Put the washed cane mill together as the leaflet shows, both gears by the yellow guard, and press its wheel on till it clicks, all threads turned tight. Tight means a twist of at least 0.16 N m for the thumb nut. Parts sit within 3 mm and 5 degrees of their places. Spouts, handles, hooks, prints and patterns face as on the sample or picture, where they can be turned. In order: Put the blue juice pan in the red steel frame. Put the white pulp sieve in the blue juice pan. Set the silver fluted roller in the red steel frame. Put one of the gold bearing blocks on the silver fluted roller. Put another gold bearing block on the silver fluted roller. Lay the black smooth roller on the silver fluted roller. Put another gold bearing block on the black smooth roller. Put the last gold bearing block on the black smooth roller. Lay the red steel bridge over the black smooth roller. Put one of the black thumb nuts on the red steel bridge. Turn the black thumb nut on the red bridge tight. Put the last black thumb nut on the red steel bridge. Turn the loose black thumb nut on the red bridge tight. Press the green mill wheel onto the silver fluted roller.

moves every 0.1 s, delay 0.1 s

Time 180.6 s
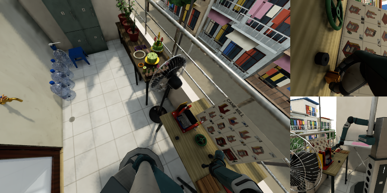C561 R640718238560574470540505592023t515527624i521565625m504565626e574592215 E625561

Rt500499500i500495500m500499500
R500500500t500501500i500500499
Rm500500499
Ri500501500
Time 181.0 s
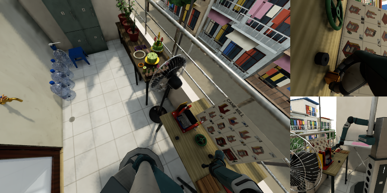C561 R641718238560574470540505592022t515527625i521564625m504564626e574592215 E625561

hold
hold
R500500500499499498500
R499501500498497496500
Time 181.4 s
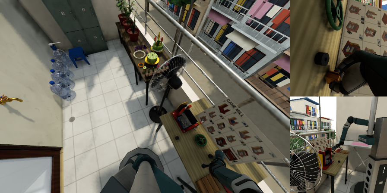C561 R641718238561573470539505592022t515527625i521565626m504565625e574592215 E625561

R498502499497496492500
R498502499497495490500
R499502499497496491500
R499502500498497494500
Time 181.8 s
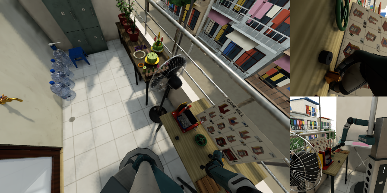C561 R641718238572564471533504594022t515527625i521564626m504565625e574595216 E625561

R499501500499498497500
hold
hold
hold
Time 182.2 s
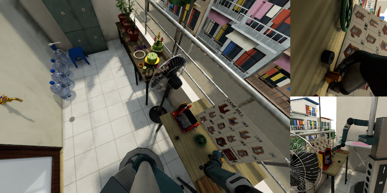C561 R640718238574561472532505595022t515527625i521564626m504564625e574596216 E625561

hold
Rt501505499i500497499m500498500
Rt502509497i500495498m500497499
Rt502510497i500494498m500496499
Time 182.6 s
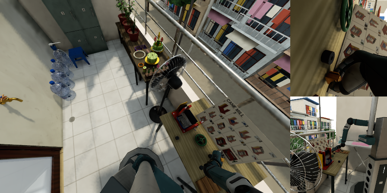C561 R640718238574561472532505595020t515528624i521563625m504564625e574596216 E625561

Rt501510498i500494499m500496499
Rt501510498
hold
hold
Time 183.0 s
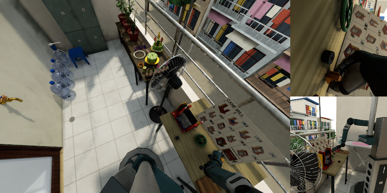C561 R640718238574561472532504595020t515529624i521563625m504563625e574596216 E625561

R500495500
R500489500
R499482502
R497476505500499499500
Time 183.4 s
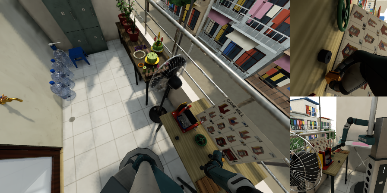C561 R640714239574561472532504595020t516529624i521563626m504563626e573592216 E625561

R494473510500498499500
R491471515500497500500
R487467521500495500500
R484462526500494500500
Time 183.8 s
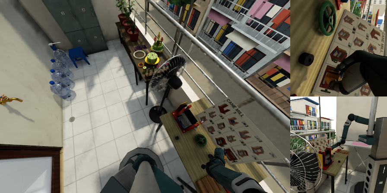C561 R636701245576561476527504596020t516529624i521563626m504563626e568580218 E625561

R483460528500494500500
R483461528500494500500
R483460528500494500500
R483461529500494500500
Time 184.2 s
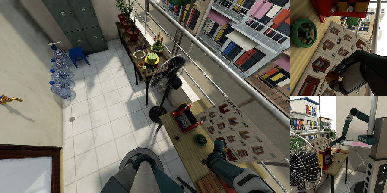C561 R629684258577561483518504598020t516529624i521563626m504563626e558565220 E625561

R482462530500493500500
R481463531500493500500
R478467534500492500500
R476473536500492500500
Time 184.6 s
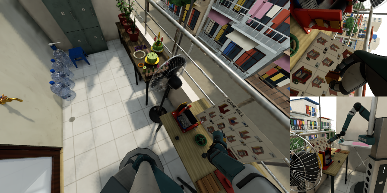C561 R620668272579561492507504600020t516529624i521563626m504563626e547554221 E625561

R474480538500491500500
R472486540500491500500
R470492542500491500500
R469496543500491500500
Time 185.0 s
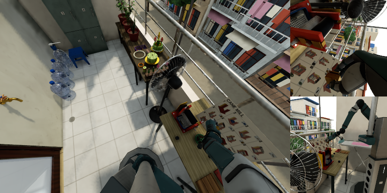C561 R609662289579561502494505600020t516529624i521563626m504563626e539551225 E625561

R468499542500491500500
R468500542500491500500
R468500542500491500500t499509498i499493498m501496499
R468500542500491500500
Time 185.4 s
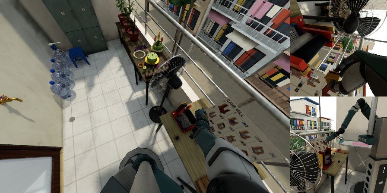C561 R596662307578561513480505598020t516529624i521563626m504563626e533553232 E625561

R468500542500491500500
R468501540500492500500
R472506533501493500500
R478512524501495500500
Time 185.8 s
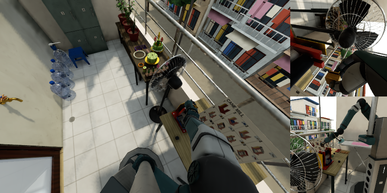C561 R583663324576561522468505595020t515529624i521563625m505563626e529556239 E625561

R487514513500497500500
R494512505
R498506501
hold
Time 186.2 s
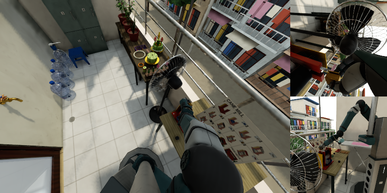C561 R580668328575561525466505594020t515529624i521563625m505563626e529560243 E625561

hold
R498502499499500501500
R497506499498500502500
R498508499498500502500
R499508500498500501500
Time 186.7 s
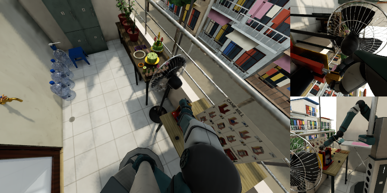C561 R579670328574563523466506594020t515529624i521563625m505563626e529561243 E625561

R499507499
R499506499
R499505500t501510497
R500504500
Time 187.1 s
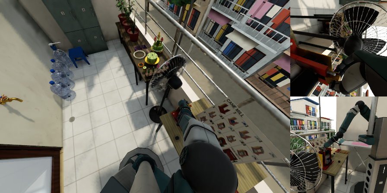C561 R579673327574564522465507594020t515529624i521563625m505563626e529563245 E625561

hold
hold
hold
R500503500503501500500
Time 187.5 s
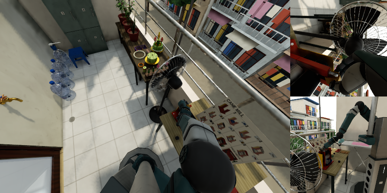C561 R579674327574564523465507594019t515529624i521563625m505563626e529563245 E625561

R501508500505502501500
R501512500505502501500
R501512501504501500500
R501510501
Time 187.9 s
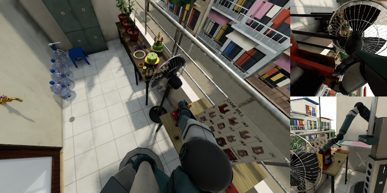C561 R579678328574563524468501595020t515528624i521562625m505563626e531567247 E625561

R501507500
R500504500
hold
hold
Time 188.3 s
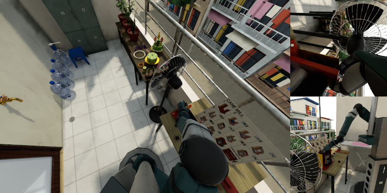C561 R579680328574562525468500595020t514528624i521562625m505563626e531569248 E625561

hold
Rt502508498i500497499m500497499
Rt501503500i500499500m500499500
Rt500499500i500501500m500501500
Rt500497500i500504500m500503500
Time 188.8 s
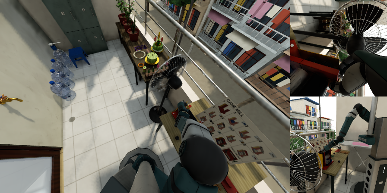C561 R579680328574562525468500595021t515526625i521562625m505563626e531569248 E625561

R501501500t500497500m500504500
hold
Rt500500499i500504501
Rt500501500
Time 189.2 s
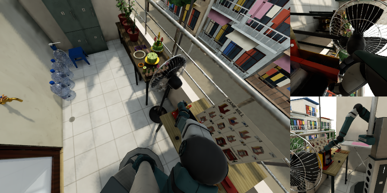C561 R580681328574562525468500595027t514524624i520564625m505567626e532569248 E625561

R500500500501500501500t500501500i500504501
R500500499503502502500i501504501
R501500499505503502500
R501500499506503503500
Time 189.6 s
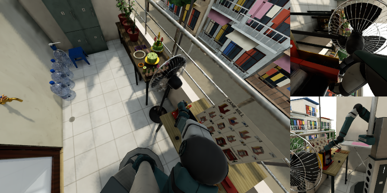C561 R580681328573563526470495595027t515525624i521567625m505567626e532569248 E625561

R501500499507504503500
R500500501
R499500503501500501500m500502500
hold
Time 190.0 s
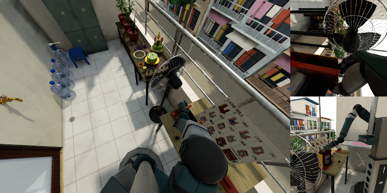C561 R580681328572564528473489596028t514524624i521568626m505568626e532570248 E625561

R499500501
R500500500t501501500
R501499499
R501496497t501502500
R500491496
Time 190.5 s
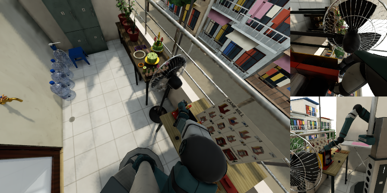C561 R580680328572564527474489596029t515525624i521568626m505569626e532570248 E625561

R496484496m500500499
R492479495t500499500
R492480496500499500500t500499500
R494486497
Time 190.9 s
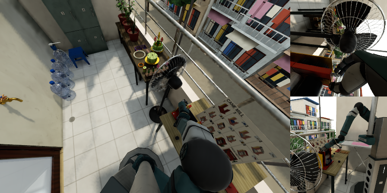C561 R577673326572564528473489596028t515525624i521568626m505569625e530563245 E625561

R498493499
R500498500
hold
hold
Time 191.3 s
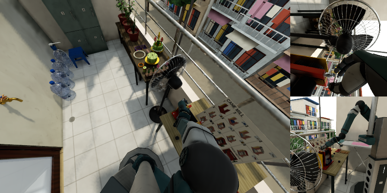C561 R576671326572564528473489595029t515525624i521568626m505569625e529561244 E625561

R502496496500501500500t500498500i500502500m500501500
R506491491500502501500
R511485483500504503500
R516479475500506504500i500501500
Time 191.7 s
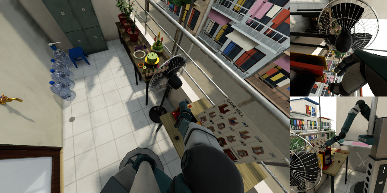C561 R579667322571565526476488596032t515523624i521570626m505570625e529558240 E625561

R521476467499509505500
R525476461499511506500
R527480458500512507500
R528485455500513507500
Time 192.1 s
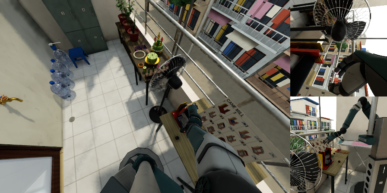C561 R589658306568572515492487599032t515523624i521570626m505570625e530548229 E625561

R528491454499513508500
R529495453499514508500
R529498452500515508500
R529499452501515508500
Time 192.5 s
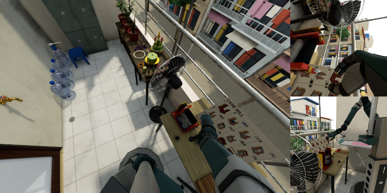C561 R600655286561579501514488598032t515523624i521570626m505570625e532543219 E625561

R529499452501515507500
R529500452501515507500
R528502452501516507500
R528506451501516507500
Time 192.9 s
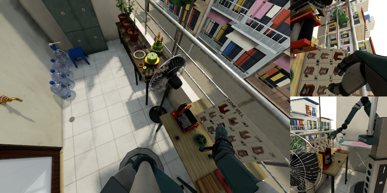C561 R611656265550586490538489592032t515523624i521570626m505570625e536541211 E625561

R527512452501516507500
R526518454502516507500
R524525456502515506500
R521530458502514505500
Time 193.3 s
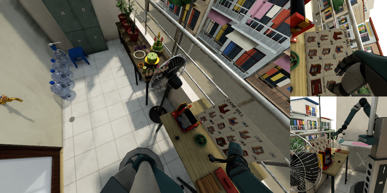C561 R622664246537591482559491580032t515523624i521570626m505570625e544544206 E625561

R519534461502513505500
R518537463502512505500
R517538463502512505500
R517537463502512504500
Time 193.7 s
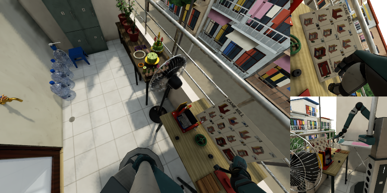C561 R629680230526594479574494567032t515523624i521570626m505570625e556554204 E625561

R517537463502512504500
R517537464502512504500
R517537464502512504500
R516537464502512504500
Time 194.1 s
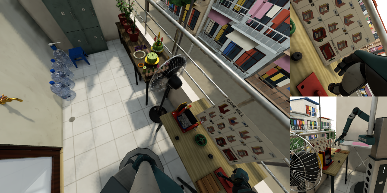C561 R636696214516596479585498552032t515523624i521570626m505570625e568566198 E625561

R514535469502510503500
R510531477502507502500
R505524487501504501500
R502515495
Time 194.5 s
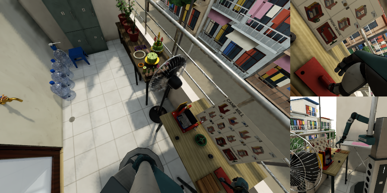C561 R640710205509598480591500542032t515523624i521570626m505570625e575578194 E625561

R501507498
R500502499500500500500
hold
hold
hold
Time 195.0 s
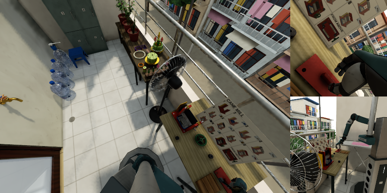C561 R641712204509598480591500542032t515523624i521570626m505570625e576579194 E625561

R500504500t500505500i500495500m500496500
R499508500t500504499i500496499m500499500
R499512500t500504500i500496500m500496500
R500514500t500503500i500497500m500499500
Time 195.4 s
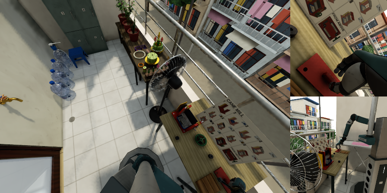C561 R640715204509597480591500542025t515527624i521566625m505567625e577582194 E625561

R500513500t500501500i500499500m500498500
R499511500t500503499i500497499
R500505500t500500501i500501500
Rt500499500
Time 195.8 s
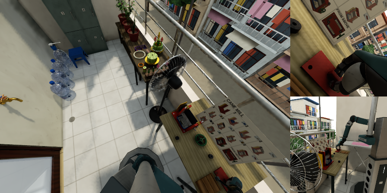C561 R640720204509598480591500542020t515529624i521564625m505566625e578586194 E625561

hold
hold
Rt500504500i500495500m500495500
hold
Ri500495500m500495500
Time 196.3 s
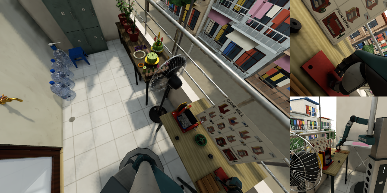C561 R640719204509597480591500542016t515531624i521562626m505562625e578586194 E625561

Rt500503500i500495500m499495500
Rt500503500i500495500m499495500
Rt500504500i500494500m500495500
Rt500503499i500497499m500499499
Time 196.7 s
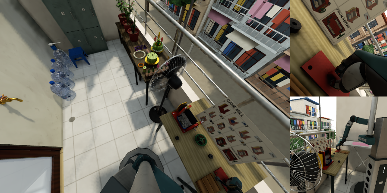C561 R640719204510597480591500542009t515533625i521557626m504557626e578586194 E625561

Rt501513495i499492496m501496497
Rt502523491i499486493m501494496
Rt503525490i499484493m500492496
hold
hold
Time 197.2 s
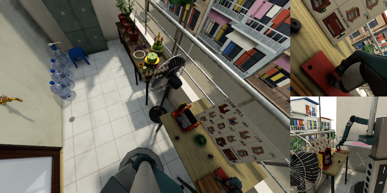C561 R640720204509597480591500542007t515535624i522556625m504557625e578586194 E625561

R500494500
R501489500
R506482502
R510478503501501500500
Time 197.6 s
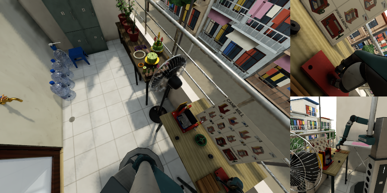C561 R641716205509598480591500542007t516535624i522556625m503557625e577583194 E625561

R516478505504505501500
R519481505507509502500
R513487502510514503500
R505491498513518503500
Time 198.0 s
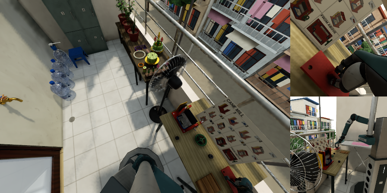C561 R647709207504599489595499530007t515535624i522556625m503557625e576580194 E625561

R501491497514520503500
R500490497515521502500
R500489497515520501500
R500489496514520500500
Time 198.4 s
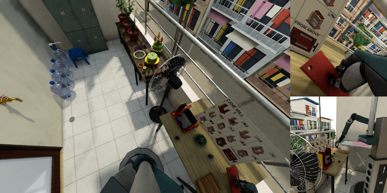C561 R648706207501599510600499499007t515535624i522556625m503557625e575577192 E625561

R499489496515520498500
R498491496515519497500
R498495497515519496500
R498500497515517496500
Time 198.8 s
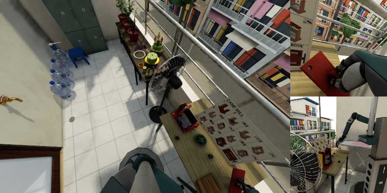C561 R648703206511594531595499470007t515535624i522556625m503557625e574576191 E625561

R498508498512513496500
R498516498507508497500
R499522499503504498500
R499524499
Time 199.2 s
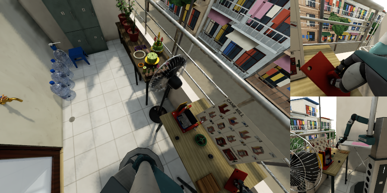C561 R648709206520589541590500457006t515535624i522556625m503557624e577582190 E625561

R499522499500500500500
R499518500
R499515501i498484493m501495499
R499510502
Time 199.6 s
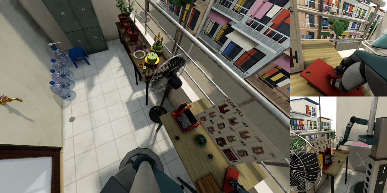C561 R648718205519589540590500457006t516534624i522556625m504555622e580590190 E625561

R499505503
hold
Rm500496501
R500499503502500499500
hold
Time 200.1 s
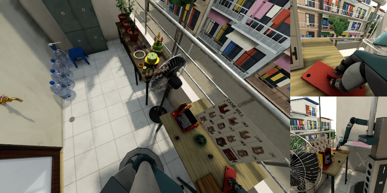C561 R648719205519589540590500457006t516534624i522556625m504555623e580591190 E625561

hold
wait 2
R499500504502500500500
R499500505
R499499506t502525489i498483492m500497500
